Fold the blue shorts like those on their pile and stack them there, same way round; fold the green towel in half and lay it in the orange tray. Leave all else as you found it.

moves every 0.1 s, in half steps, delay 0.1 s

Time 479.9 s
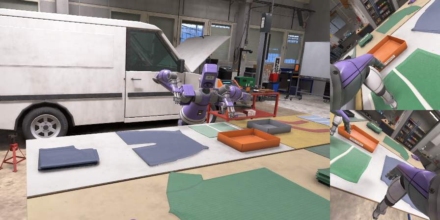C512 R527597798500600500531500405096t515488623i521606624m504606625r487607622e484560886 L628616774500600500469500595096t515512623i521394624m504394625r487393622e681590838

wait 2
B500498500
B501496501
B502494501
B502492501
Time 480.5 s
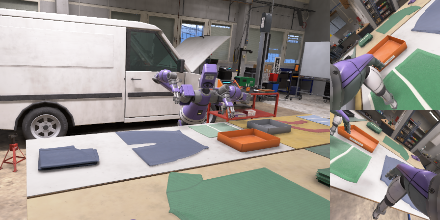C512 R526597797500600500531500405096t515488623i521606624m504606625r487607622e484560886 L628616774500600500469500595096t515512623i521394624m504394625r487393622e680590838

B502490501
B502488502
B503486502
B504485502
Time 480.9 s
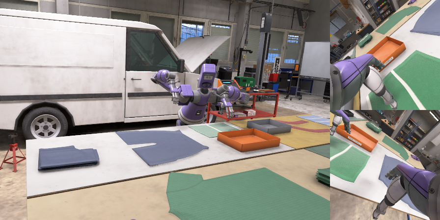C512 R522597795500600500531500405096t515488623i521606624m504606625r487607622e480560883 L624616771500600500469500595096t515512623i521394624m504394625r487393622e677590836

B504483502
B504481502
B505479503
B505477503
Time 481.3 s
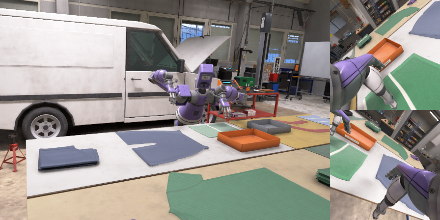C512 R516597790500600500532500405096t515488623i521606624m504606625r487607622e474560879 L618616768500600500468500595096t515512623i521394624m504394625r487393622e671590833

B506476503
B506474503
B507472504
B507471504
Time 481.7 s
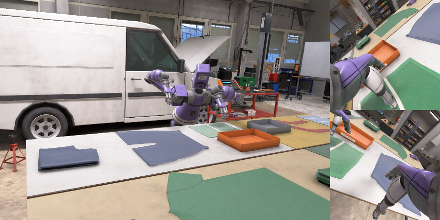C512 R509597784500600500533500406096t515488623i521606624m504606625r487607622e466560872 L611616762500600500467500594096t515512623i521394624m504394625r487393622e663590828

B507470504
B507468505
B507467505
B508466504
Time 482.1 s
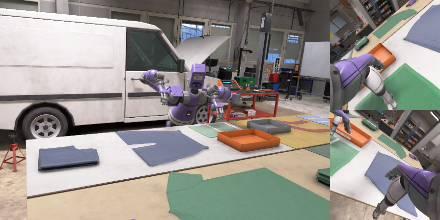C512 R499597776500600500534500406096t515488623i521606624m504606625r487607622e455560864 L601616756500600500466500594096t515512623i521394624m504394625r487393622e653590823

B508465504
B508464505
B509462506
B509461505
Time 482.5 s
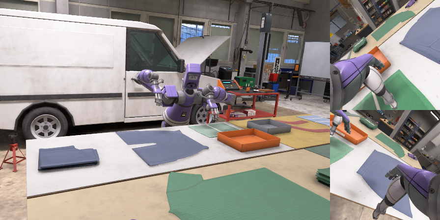C512 R488597767500600500535500406096t515488623i521606624m504606625r487607622e443560854 L590616748500600500465500594096t515512623i521394624m504394625r487393622e641590816

B509461505
B509460505
B509460506
B510459506
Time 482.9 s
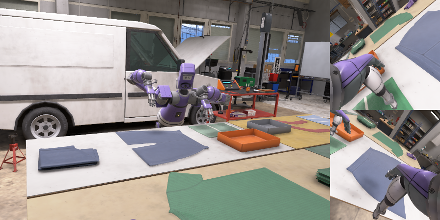C512 R475597757500600500537500407096t515488623i521606624m504606625r487607622e429560843 L578616739500600500463500593096t515512623i521394624m504394625r487393622e628590808

B510459506
B510459505
B510458505
B509458506
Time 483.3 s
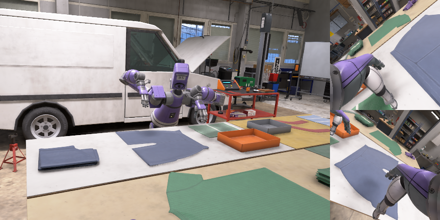C512 R462597745500600500538500408096t515488623i521606624m504606625r487607622e415560831 L566616730500600500462500592096t515512623i521394624m504394625r487393622e615590799

B509458506
B510457506
B510457505
B510458505
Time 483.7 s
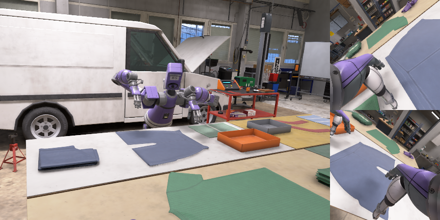C512 R450597734500600500540500408096t515488623i521606624m504606625r487607622e401560819 L553616720500600500460500592096t515512623i521394624m504394625r487393622e601590790

B510459506
B510459506
B509460505
B509459505
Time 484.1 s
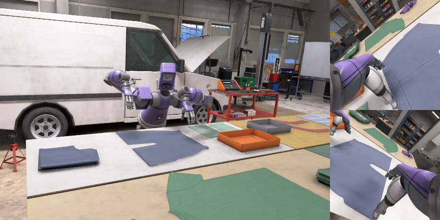C512 R437597722500600500541500409096t515488623i521606624m504606625r487607622e387560807 L541616710500600500459500591096t515512623i521394624m504394625r487393622e588590781

B509460506
B509462505
B508463505
B508464505
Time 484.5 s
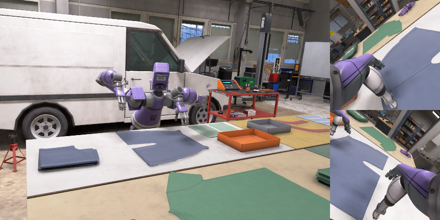C512 R425597711500600500543500410096t515488623i521606624m504606625r487607622e374560794 L529616700500600500457500590096t515512623i521394624m504394625r487393622e575590772

B508464505
B508466505
B508467504
B508468504
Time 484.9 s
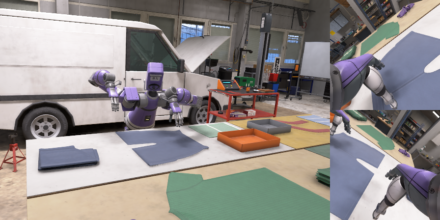C512 R415597701500600500544500410096t515488623i521606624m504606625r487607622e362560784 L519616692500600500456500590096t515512623i521394624m504394625r487393622e564590764

B507469504
B507471504
B506472504
B506474504
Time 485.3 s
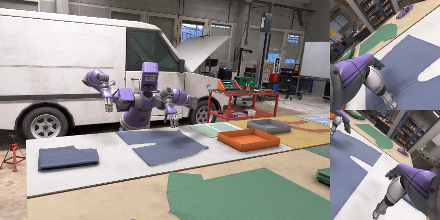C512 R407597692500600500545500411096t515488623i521606624m504606625r487607622e352560774 L511616684500600500455500589096t515512623i521394624m504394625r487393622e554590757

B506475504
B506476503
B505478503
B504480502
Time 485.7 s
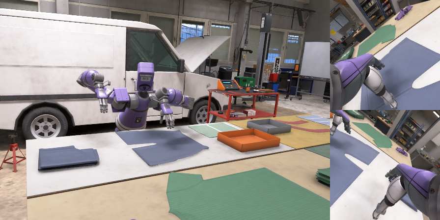C512 R400597685500600500546500411096t515488623i521606624m504606625r487607622e344560766 L504616678500600500454500589096t515512623i521394624m504394625r487393622e546590751

B504482502
B504484502
B503486502
B503487502
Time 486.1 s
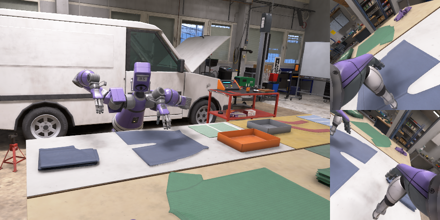C512 R395597679500600500547500412096t515488623i521606624m504606625r487607622e339560760 L499616673500600500453500588096t515512623i521394624m504394625r487393622e541590746

B502489502
B502492501
B502494501
B501495501
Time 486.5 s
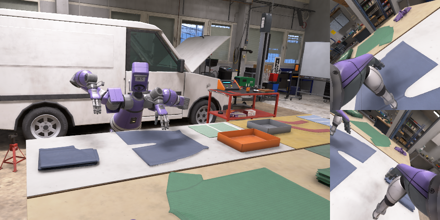C512 R392597677500600500547500412096t515488623i521606624m504606625r487607622e335560756 L496616671500600500453500588096t515512623i521394624m504394625r487393622e537590744

hold
hold
hold
hold
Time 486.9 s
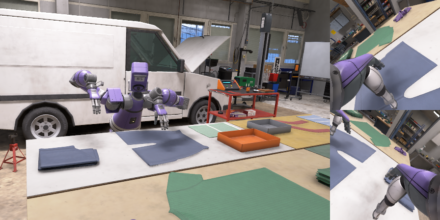C512 R391597676500600500547500412096t515488623i521606624m504606625r487607622e334560755 L496616671500600500453500588096t515512623i521394624m504394625r487393622e536590743

hold
hold
hold
R484502482498512501500
R468504464495524504500
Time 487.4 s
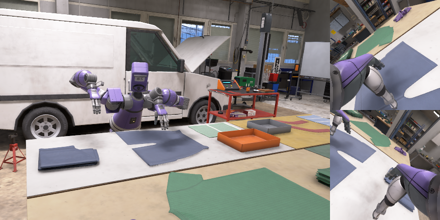C512 R392597676500600500547500412096t515488623i521606624m504606625r487607622e334560755 L496616671500600500453500588096t515512623i521394624m504394625r487393622e536590743

R459504456495530504500
R460504457495530504500e505494486
R459504456495532504500e502496483
R459504456494530505500
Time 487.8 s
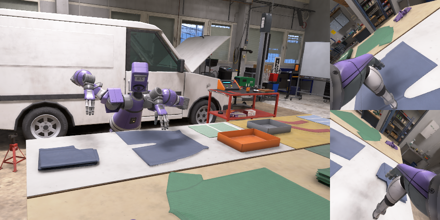C512 R384598668498600497529498404096t515488623i521606624m504606625r487607622e336557754 L496616671500600500453500588096t515512623i521394624m504394625r487393622e536590743

R459504456494530505500e512484483
R461504459494530505500e503500475
R460504457495530504500
R459504456495530504500
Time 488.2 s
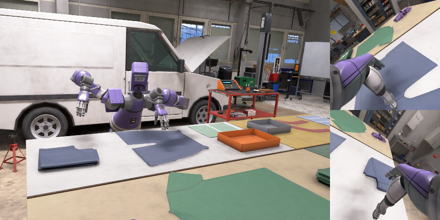C512 R375599658494600495507495400096t515488623i521606624m504606625r487607622e338556750 L496616671500600500453500588096t515512623i521394624m504394625r487393622e536590743

R462504456494530505500
R462504456494530505500
R459504456494530505500
R459504456494530505500
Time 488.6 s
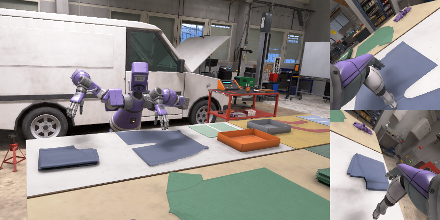C512 R367600649490599493486492401096t515488623i521606624m504606625r487607622e341553744 L496616671500600500453500588096t515512623i521394624m504394625r487393622e536590743

R462504456495530504500
R464504459495528504500
R475504474497518502500
hold
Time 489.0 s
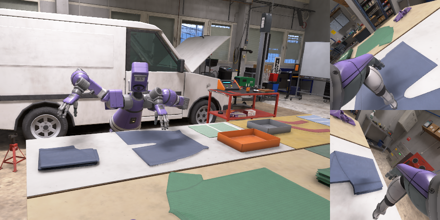C512 R359601640486599492465488407096t515488623i521606624m504606625r487607622e345550737 L496616670500600500453500588096t515512623i521394624m504394625r487393622e536590743

hold
hold
B499500500
B492501500
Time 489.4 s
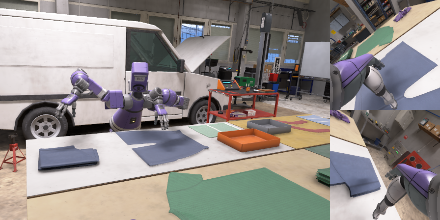C512 R357601639485599492463487408096t515488623i521606624m504606625r487607622e346550736 L496616671500600500453500588096t515512623i521394624m504394625r487393622e536590743

B479502500
B464503499
B451504499
B442505499
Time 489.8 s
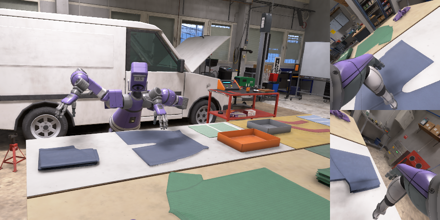C512 R355601645485599492463487408096t515488623i521606624m504606625r487607622e343550743 L493617677500600501453499588096t515512623i521394624m504394625r487393622e533590750

B439505499
B440505499
B448504499
B458503499
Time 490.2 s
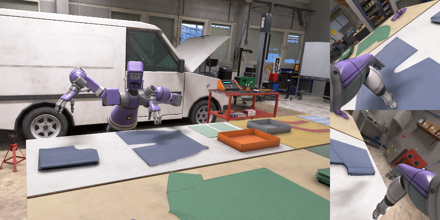C512 R344601670485599492462487408096t515488623i521606624m504606625r487607622e333550766 L482616701500600500453500588096t515512623i521394624m504394625r487393622e523590773

B469503499
B485502500
hold
R504504492501500502500
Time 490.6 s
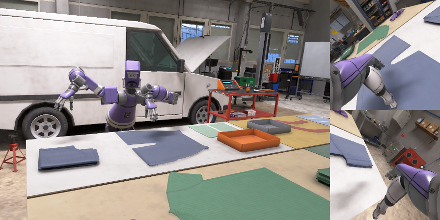C512 R338600683485599492462487408096t515488623i521606624m504606625r487607622e327550779 L476616714500600500453500589096t515512623i521394624m504394625r487393622e518590785

hold
hold
hold
hold
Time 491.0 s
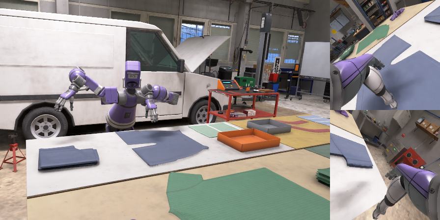C512 R338601682485598492462487408096t515488623i521606624m504606625r487607622e327550778 L477616713500600500453500588096t515512623i521394624m504394625r487393622e518590785

hold
hold
hold
R501502502
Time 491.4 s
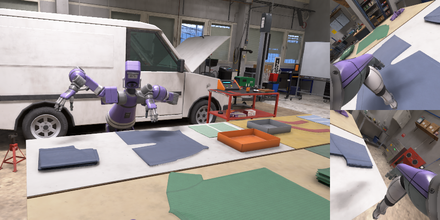C512 R338601682485598492462487408096t515488623i521606624m504606625r487607622e327550778 L477616713500600500453500588096t515512623i521394624m504394625r487393622e518590785

R501512504503498498500
R503528510507494492500e478526501
R509546518512488489500e463546501
R523560523513482485500e454562500
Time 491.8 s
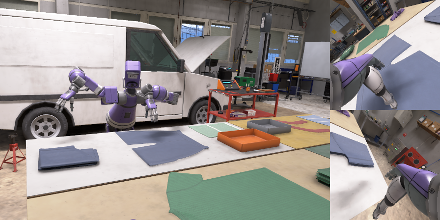C512 R339604683487599494464490407096t515488623i521606624m504606625r487607622e326552779 L477616713500600500453500588096t515512623i521394624m504394625r487393622e518590785

R541570527517474482500e454574495
R565574529519466478500e456590486
R589572531519458478500e463600475
R617566532516446478500e472608463
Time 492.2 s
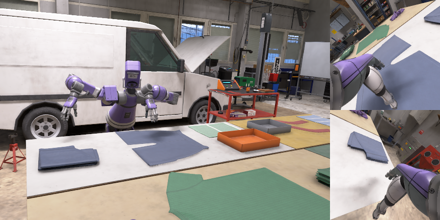C512 R347617689500600504480504402096t515488623i521606624m504606625r487607622e316567777 L477616713500600500453500588096t515512623i521394624m504394625r487393622e518590785

R637550534511438482500e488606448
R650532539506432485500e506600435
R660514545500428487500e521588426
R656494550494426492500
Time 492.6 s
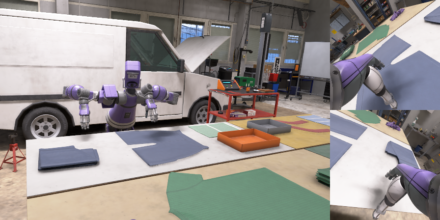C512 R375629697508599515525512404096t515488623i521606624m504606625r487607622e314589767 L477616713500600500453500588096t515512623i521394624m504394625r487393622e518590785

R646482557489426496500e547554424 Le502500499
R630474559486430498500e553536427
R611470556483436501500e550520437
R588472553484446502500e547512446
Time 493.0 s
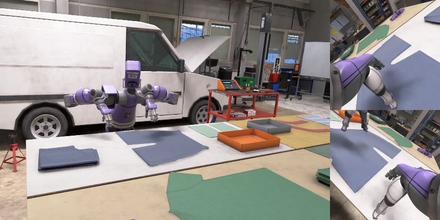C512 R406626708504599511571505430096t515488623i521606624m504606625r487607622e323601751 L477616713500600500453500588096t515512623i521394624m504394625r487393622e518590785

R567476545487458502500e543502457
R545482533488470501500
R525490519493482500500
R508498507
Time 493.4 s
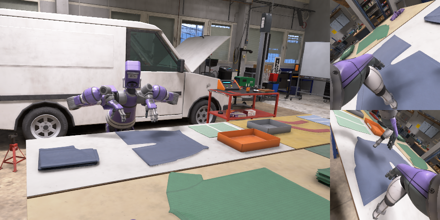C512 R421621717500600501590500456096t515488623i521606624m504606625r487607622e332602741 L477616713500600500453500588096t515512623i521394624m504394625r487393622e518590785

hold
R500500500
hold
Rt500502501i500498501m500497500r500497500 L503500500t500498501i500502501m500503500r500503500
R500506500t500508501i500492501m500492500r500492500 L514506509500506500500t500492501i500508501m500508500r500508500
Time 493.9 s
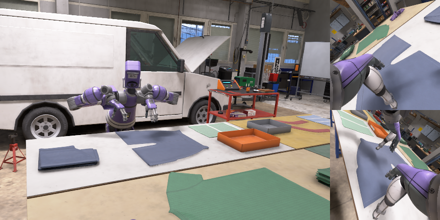C512 R422620718500600500591500458096t515488623i521606624m504606625r487607622e333603741 L477616713500600500453500588096t515512623i521394624m504394625r487393622e518590785

R501510502t500511501i500489501m500488500r500488500 L529512518500514500500t500489501i500511501m500512500r500512500
R501514502t500512500i500487500m500488500r500488500 L544518524500518500500t500488500i500513500m500512500r500512500
R501516502t500512500i500489500m500488500r500488500 L551520527500520500500t500488500i500511500m500512500r500512500
R501518502t500513500i500488500m500488500r500488500 L554522532500524500500t500487500i500512500m500512500r500512500
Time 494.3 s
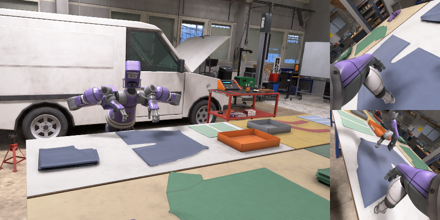C512 R422622719500600500591500458080t515499624i521594625m504595625r488595622e332603741 L482618716500600500461500592080t515501624i521406625m504405625r488405622e524593790

R502520503t500513500i500488500m500488500r500488500 L559524535500526500500t500487500i500512500m500512500r500512500
R502522503t500505500i500498500m500499500r500495500 L563526537500528500500t500495500i500502500m500501500r500506500
R502522503t501518498i500491499m500496499r500495500 L566528538500528500500t501482498i500509499m500504499r500505500e548518576
R502522503t500502500i500497500m500496500 L566526538501528502500t500498500i500503500m500504500r500503500e543518576
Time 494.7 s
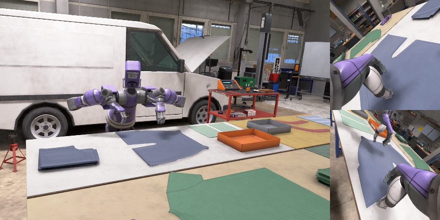C512 R422626719500600500591500458054t515513624i521581625m504582625r488581622e332604742 L495623723500600500478500598054t515487624i521419625m504418625r488419622e535599803

R502522503t500508499i500493499 L569528541501530502500t500492499i500507499e539522581
R502522503t499495501i500501501 L569528541500530500500t499505501i500499501
R501522502i500501500 L566526538500528500500i500499500
R501522502 L565528536500528500500
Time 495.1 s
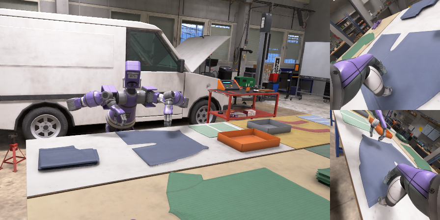C512 R423631720500600500591500458042t515520624i521576625m504578625r488579622e331605743 L509629731500600500500500600042t515480624i521424625m504422625r488422622e543603819

R502520503t500498500 L562526536500526500500
R502518503 L557522532500524500500
R501518502 L552520528502522499500
R501516502 L544518524502520499500
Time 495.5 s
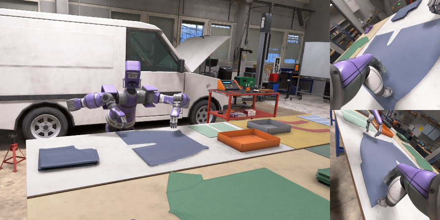C512 R423635720500600500591500458047t515516624i521577625m504578625r488579622e330606743 L522634739500600499519501598047t515484625i521423625m504422625r488422622e546607832

R501512502 L537516522500516500500
R500506500 L522510513500510500500
R500502500
hold
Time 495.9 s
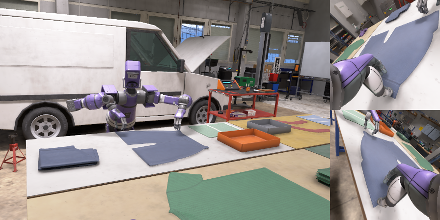C512 R424638720500600500591500458047t515516624i521577625m504578625r488579622e330607744 L529638743500600499530501595047t515484625i521422625m504422625r488422622e546608837

hold
R502510499 L500510500
R502522499 L500522500
R502526499 L499526498
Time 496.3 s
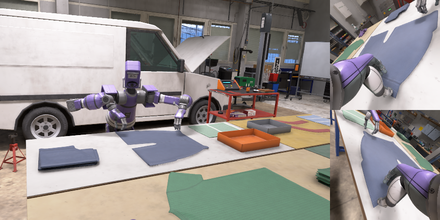C512 R424638720500600500591500458047t515516624i521577625m504578625r488579622e330607744 L529638743500600500530500595047t515484625i521422625m504422625r488422622e546608837

R500524500 L500524497
R500520500 L502520499
R500516500 L502516499e501498504
R502512499 L500512500
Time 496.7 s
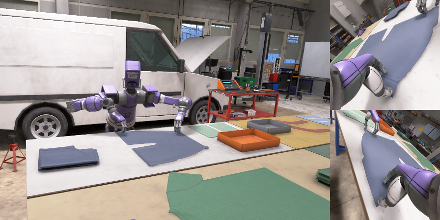C512 R424643720500600500591500458047t515516624i521577625m504578625r488579622e329608745 L529643743500600500530500595047t515484625i521422625m504422625r488422622e546610837

R502508499 L500508500
R500506500 L500506500
R500504500 L500504500
hold
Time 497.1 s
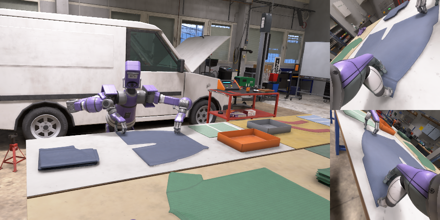C512 R424645720500600500591500458047t515516624i521577625m504578625r488579622e329609745 L530645743500600500530500595047t515484625i521422625m504422625r488422622e546610838

L500502500
hold
hold
R500504500 L500502500
R500506500 L500504500
